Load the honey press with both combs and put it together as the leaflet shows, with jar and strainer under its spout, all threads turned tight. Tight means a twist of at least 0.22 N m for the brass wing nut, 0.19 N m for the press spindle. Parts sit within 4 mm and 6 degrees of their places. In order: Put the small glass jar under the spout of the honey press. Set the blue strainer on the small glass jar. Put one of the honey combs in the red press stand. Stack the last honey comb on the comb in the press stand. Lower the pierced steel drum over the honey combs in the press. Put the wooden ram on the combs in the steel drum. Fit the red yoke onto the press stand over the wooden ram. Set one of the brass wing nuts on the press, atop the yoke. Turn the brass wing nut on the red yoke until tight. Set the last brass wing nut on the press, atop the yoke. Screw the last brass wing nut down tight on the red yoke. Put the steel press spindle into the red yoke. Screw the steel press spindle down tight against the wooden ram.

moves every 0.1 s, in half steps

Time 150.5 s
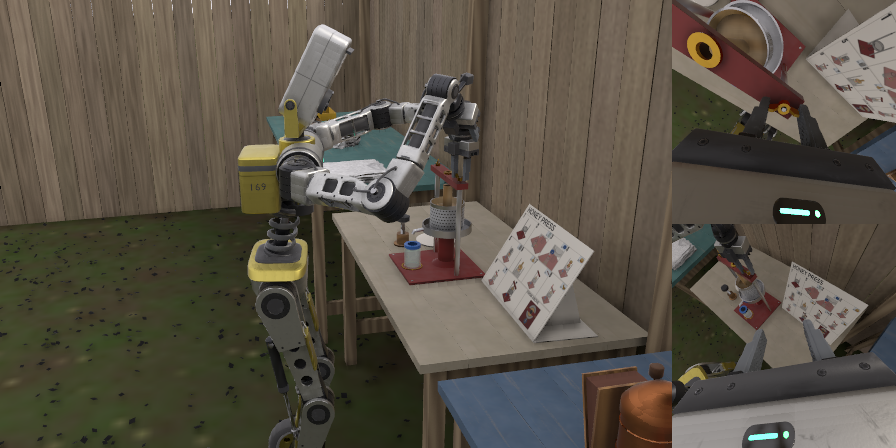C520 R578596668537566565587500450052e522616605 L595652769500600501556501417039e533605805

L502504501500558500500
L502504501500568500500
L500504503500564500517
L500504503500540500500
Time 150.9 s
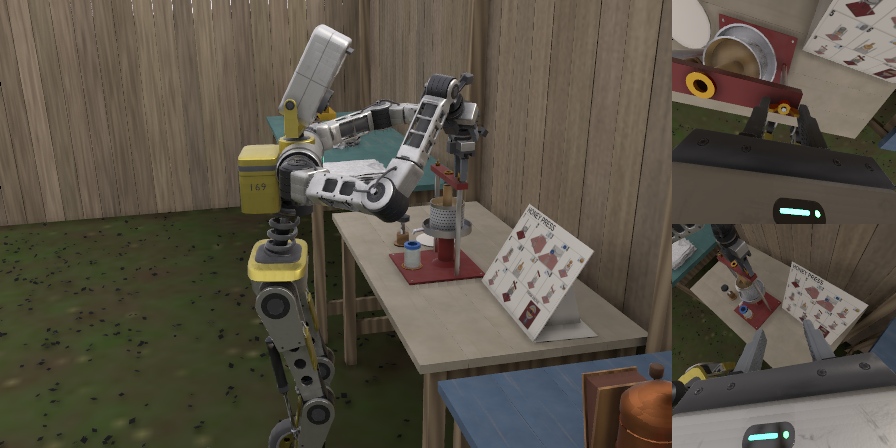C520 R578596668537566565587500450052e523616605 L595653769500600501514501401043e533606805

L502504501500516500500
hold
L496498499
L478492503
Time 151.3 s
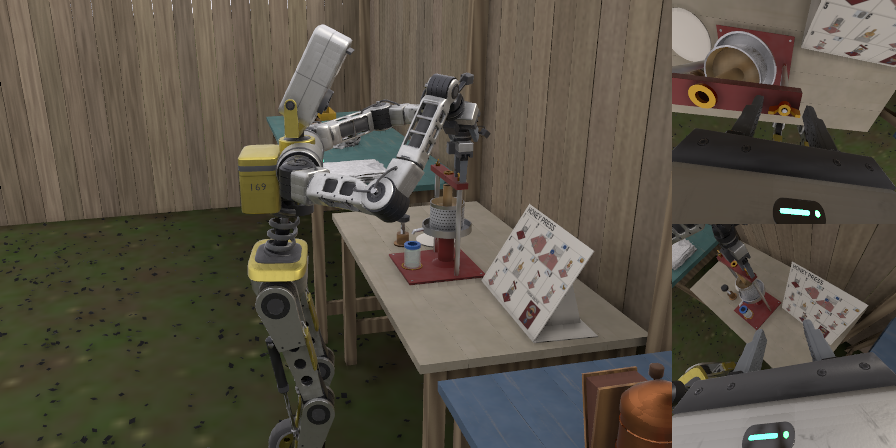C520 R578596668537566565587500450052e523616605 L595653769500600501507501400056e533606806

L464488507
L467490517
L478496528
L490500533
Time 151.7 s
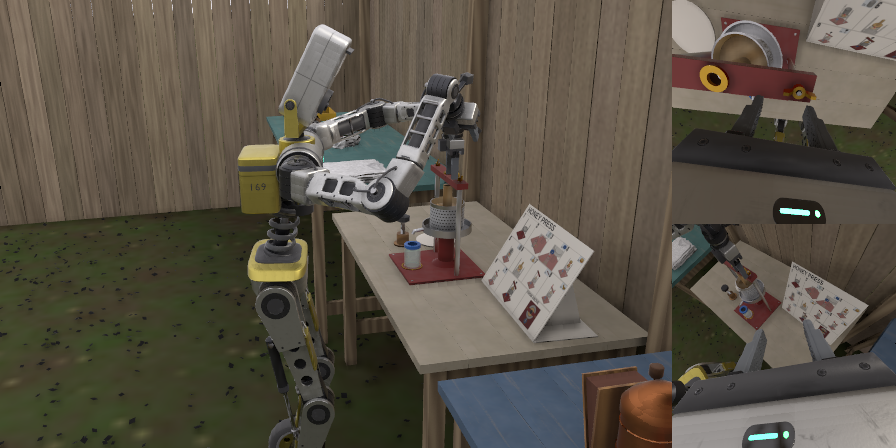C520 R578596668537566565587500450052e523616605 L588651773500600501507501400056e529606813

L498500532
L506500535
L513500538
L525502530
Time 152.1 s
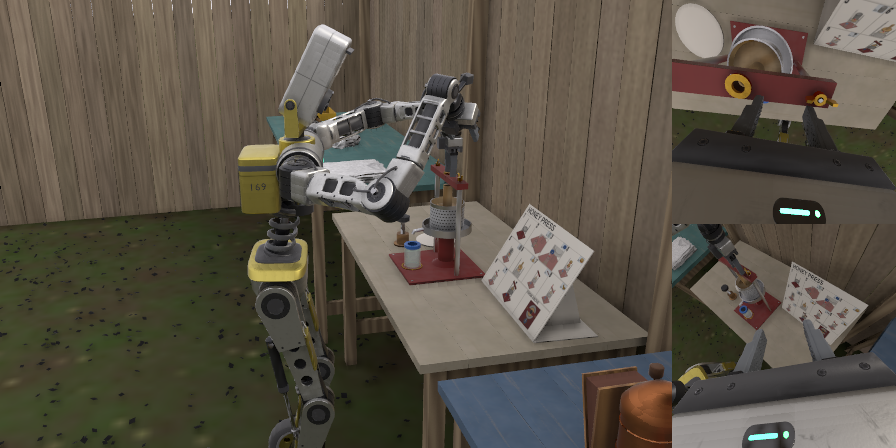C520 R578596668537566565587500450052e523616605 L589651780500600501507501400056e527607815

L535502514
L540500503
L542500497
L533502483
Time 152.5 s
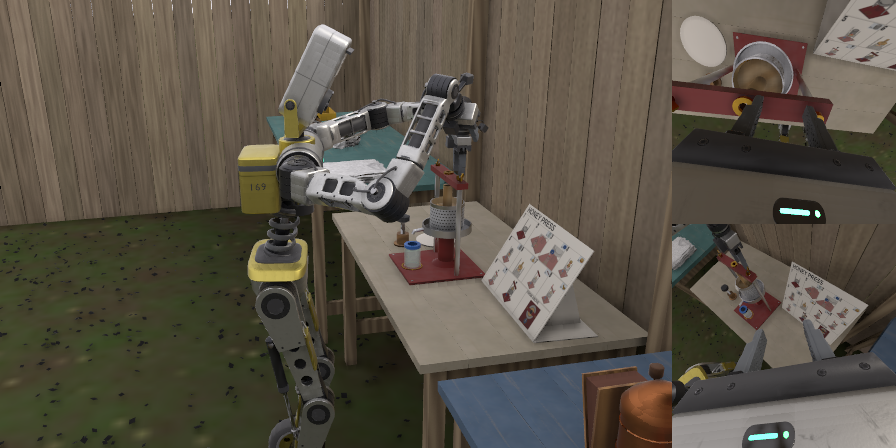C520 R578596668538566565587500450052e523616605 L598651782500600501507501400056e531606809

L523502467
L507500458
L493500457
L477500467498500499500
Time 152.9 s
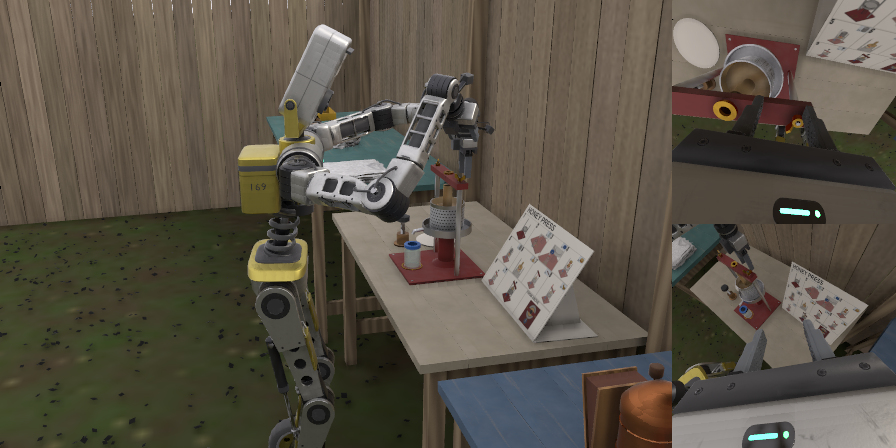C520 R578596668537566565587500450052e523616605 L599652775500600501507501400055e534606804

L463500482
L458500495
L458500503
L464500517
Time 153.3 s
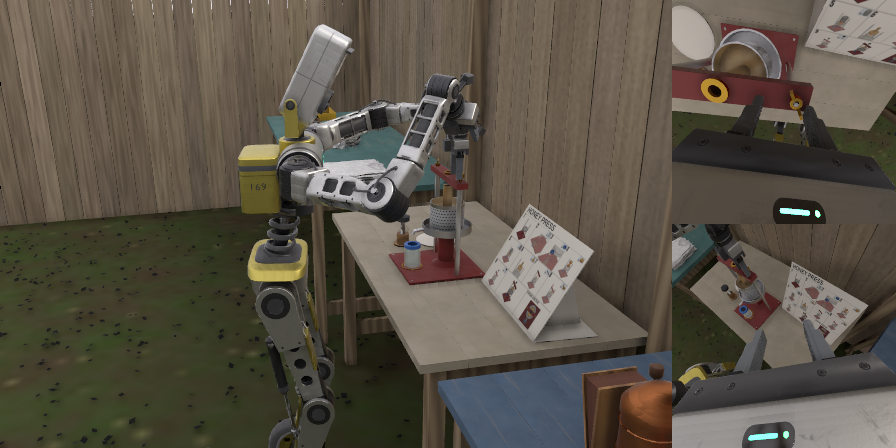C520 R578596668537566565587500450052e523616605 L591652772501600500507500400056e530607810

L477500533e476496532
L493500542
L507500543
L523500533
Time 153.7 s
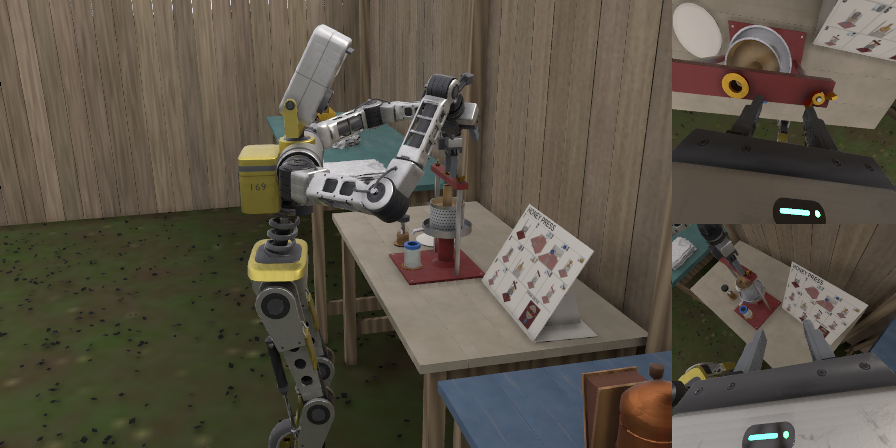C520 R578596668537566565587500450052e522616605 L589652780501600500507500400056e527606815

L535502520
L541502506
L541502499
L535500484
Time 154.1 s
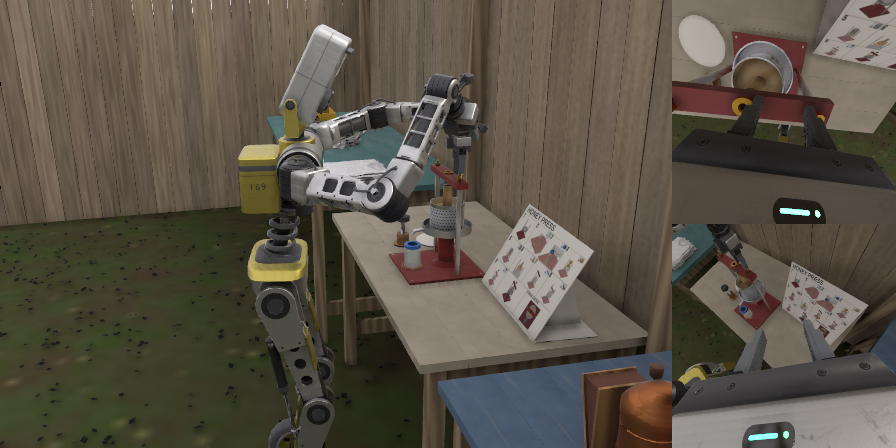C520 R578596668537566565587500450052e523616605 L597652782500600500507500400056e531606810

L524500468
L510500457
L496500456
L477500467
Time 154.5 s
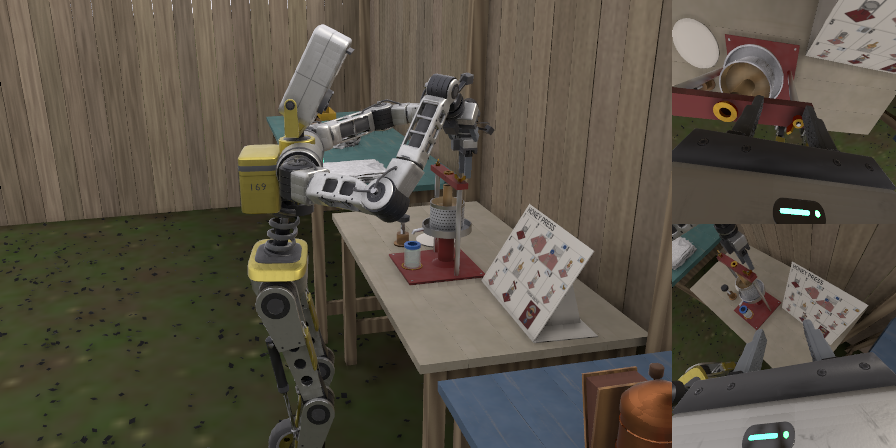C520 R578596668537566565587500450052e523616605 L600652775500600501507501400055e534606804

L465500480
L458500493
L457500500
L465500516
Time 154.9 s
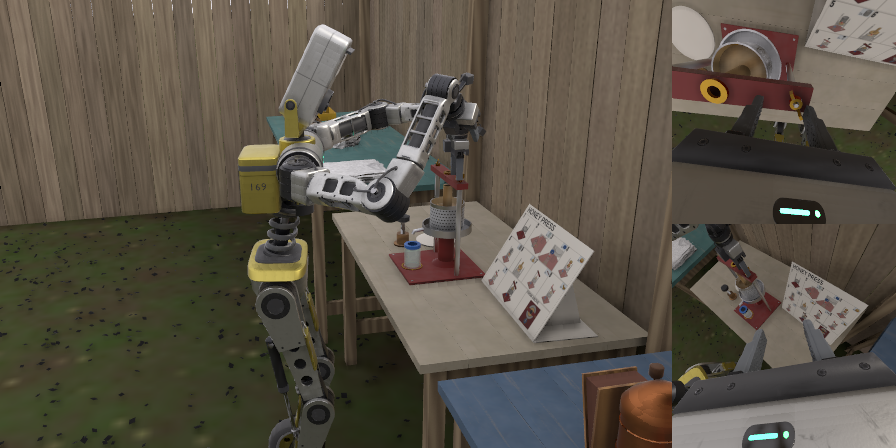C520 R578596668537566565587500450052e523616605 L591652772501600501507501400056e530606810

L476500532
L490500543
L504500544
L520500533
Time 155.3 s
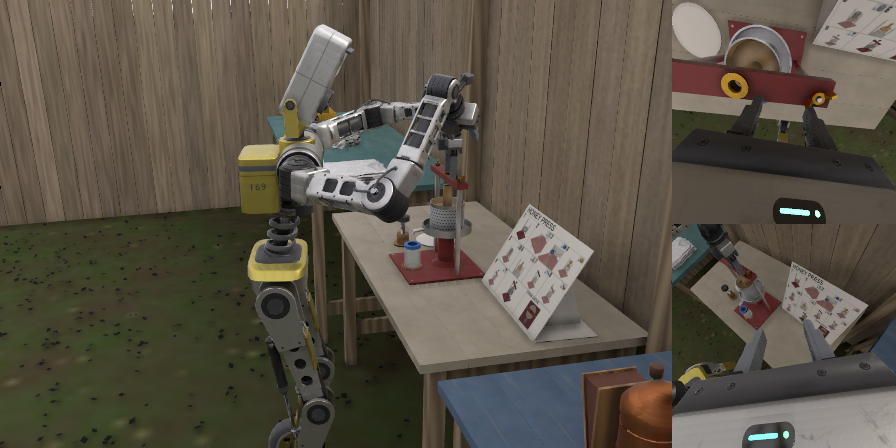C520 R578596668537566565587500450052e522616605 L589652780501600500507500400056e527607816

L535502520
L542502507
L542502502
L537502485
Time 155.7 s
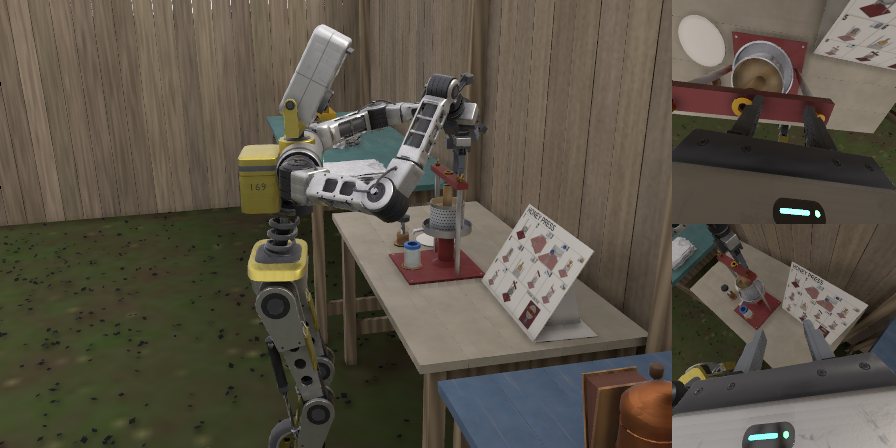C520 R578596668537566565587500450052e523616605 L597652782500600500507500400056e531607810

L526500470
L512500459
L496500456
L478500466
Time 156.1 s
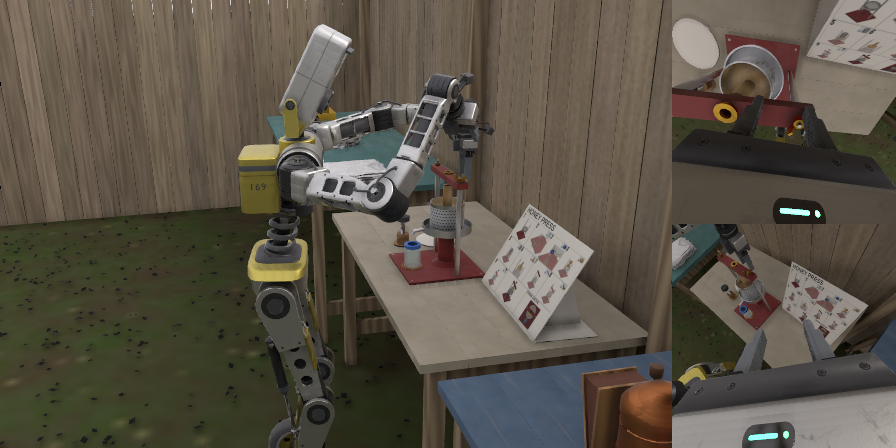C520 R578596668537566565587500450052e523616605 L600652775500600501507501400055e534607804

L466500479
L459500491
L458500498
L463500515e477494533
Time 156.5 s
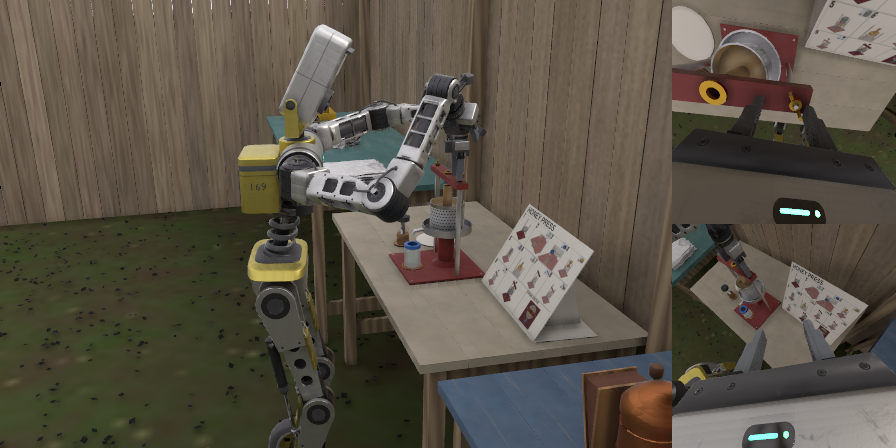C520 R578596668537566565587500450052e523616605 L592652772501600501507500400056e531607810

L472500529
L487500540
L503500542
L520500536
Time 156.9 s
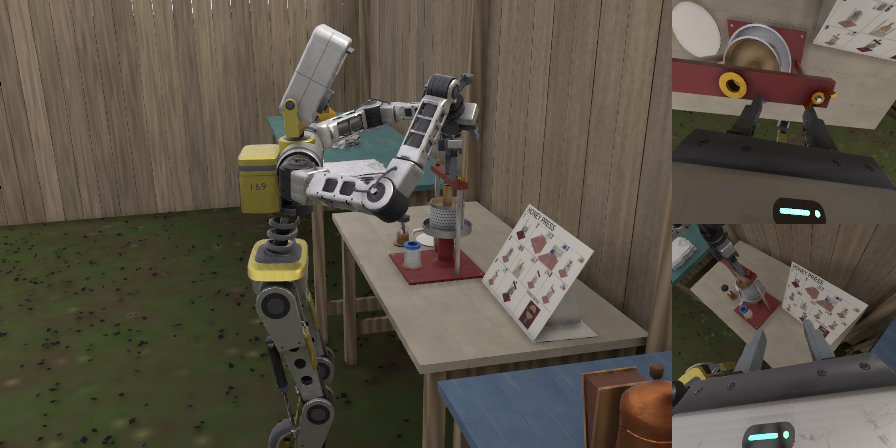C520 R578596668537566565587500450052e522616605 L589652779501600500507500400056e526607816

L536500523
L541500509
L542500502
L535502487
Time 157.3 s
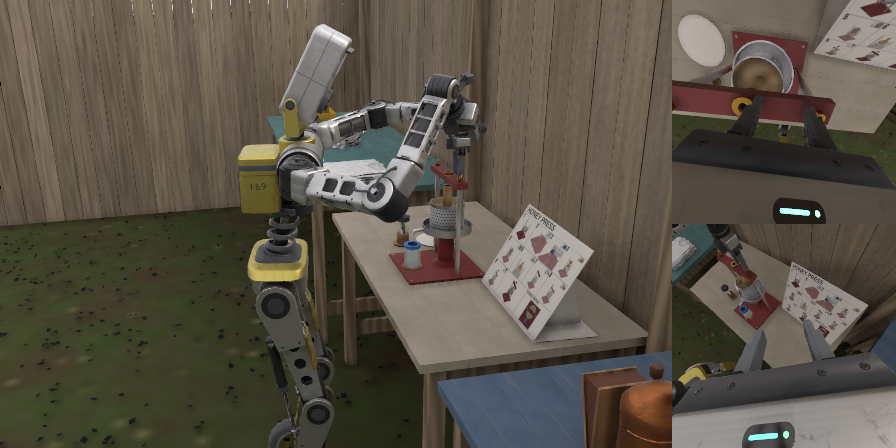C520 R578596668537566565587500450052e522616605 L597652782500600500507500400056e531607810

L528502471
L513502460
L500502457
L481500465
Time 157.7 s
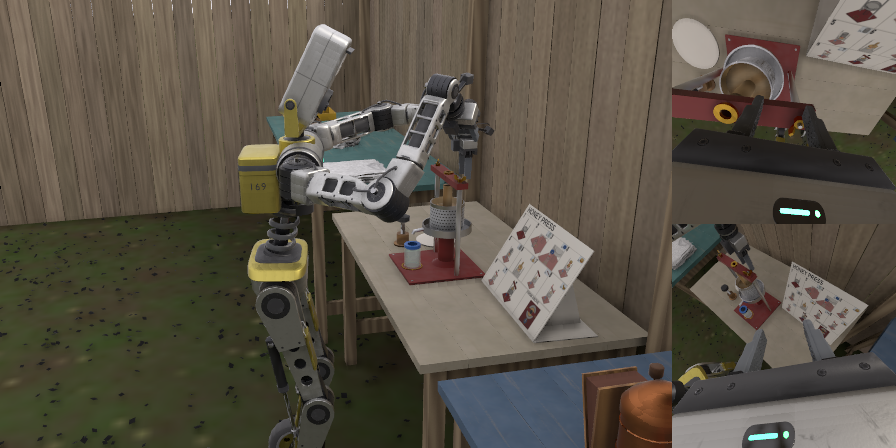C520 R578596668537566565587500450052e522616605 L600653775500600501507501400055e534607804

L466500476
L460500489
L458500498
L462500513
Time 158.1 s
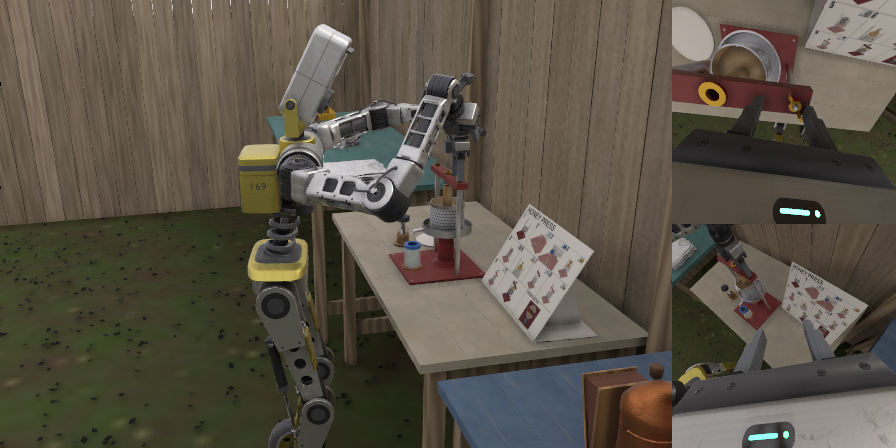C520 R578596668537566565587500450052e522616605 L592653772501600501507501400056e531607810

L472500524
L488502506
L506502479
L527508468
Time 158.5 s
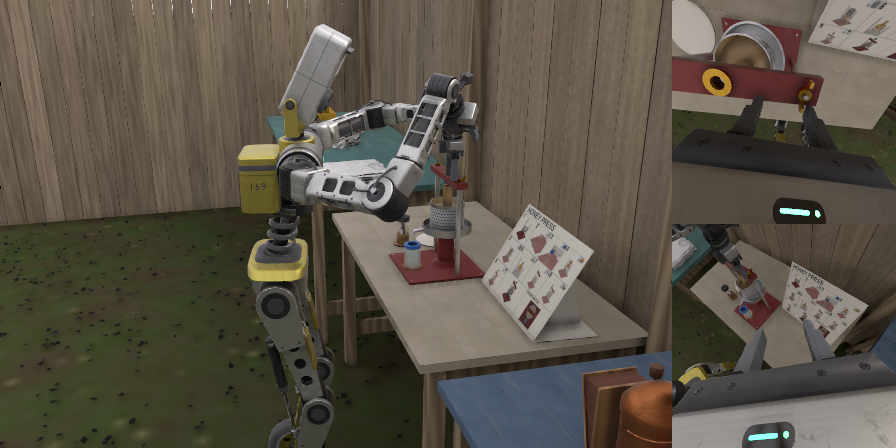C520 R578596668537566565587500450052e522616605 L589653773501600500507500400056e529607812

L541512473
L530510488
L511504496
hold
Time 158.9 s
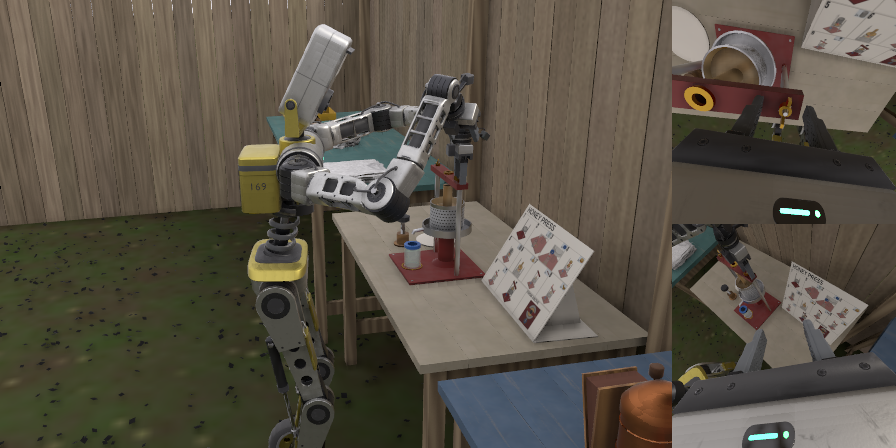C520 R578596668537566565587500450052e522616605 L595655769500600500507500400056e533608806

hold
L500500500500500500460
L500498500500500500460
L499498502500500500460
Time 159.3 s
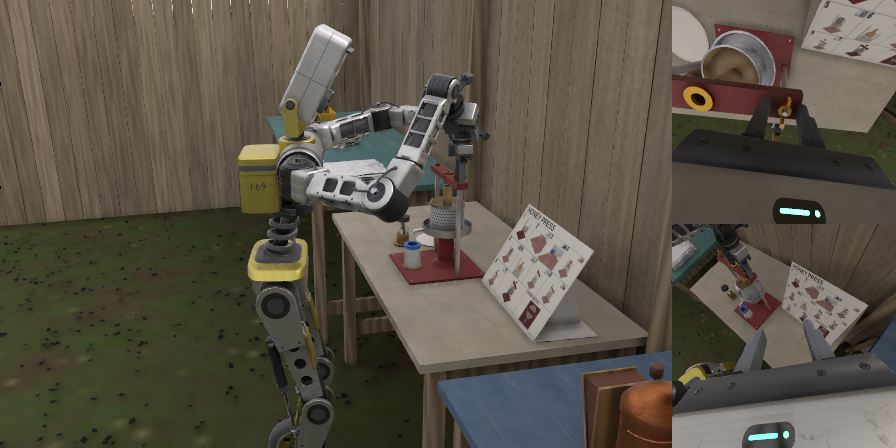C520 R578596668537566565587500450052e522616605 L595655769500600500507500400021e533608806

L500500500500500500479
hold
hold
L500500503500506500500
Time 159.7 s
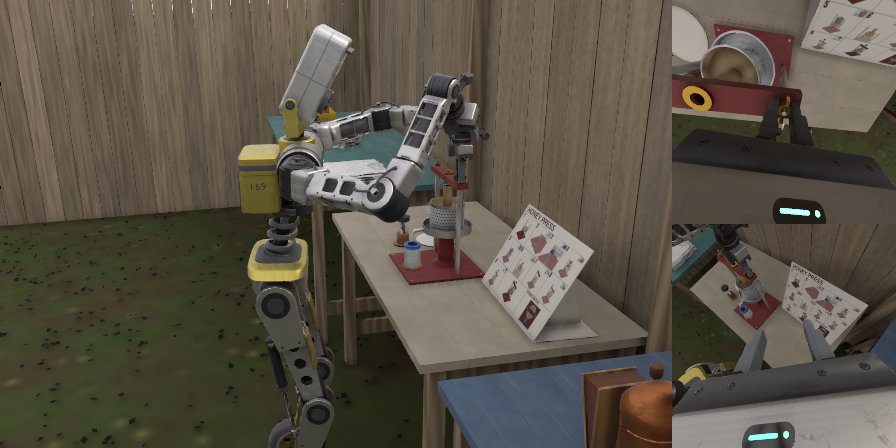C520 R578596668537566565587500450052e522616605 L595655769500600500507500400016e533608806

L500500503500546500500
L500500503500588500500
L500500503501606498500
L500500503501608498500
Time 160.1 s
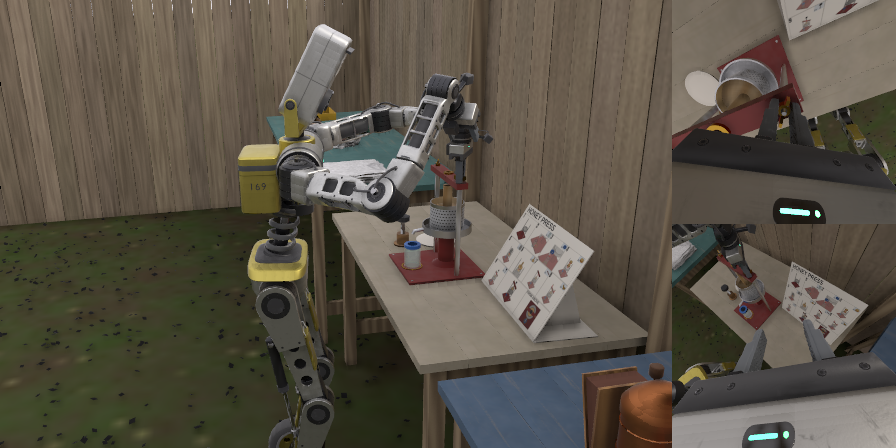C520 R578596668537566565587500450052e522616605 L595655769501600500446500416016e533608806

L500500503500610500500
L500500503500610500500e496496502
L500500503501610498500
L502500504501606498500
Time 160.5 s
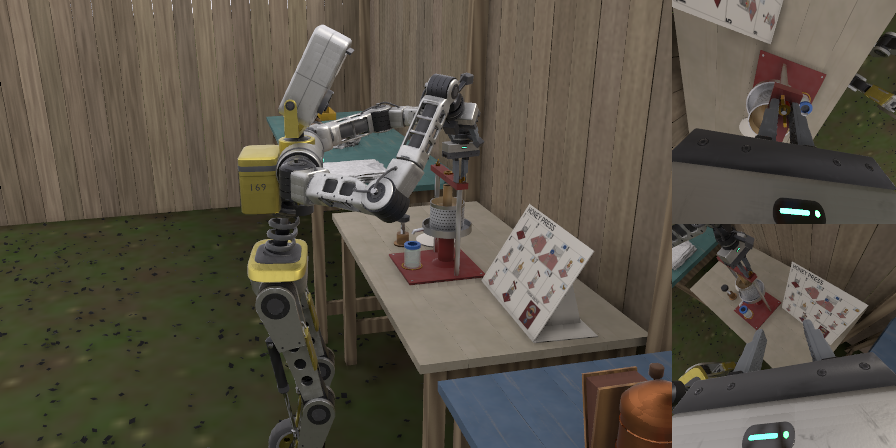C520 R578596668538566565587500450052e523617605 L595655769500600500401500483015e533608806

L502500501500586500500
L502500501500564500500
L500500500500548500500
L500500500500534500500
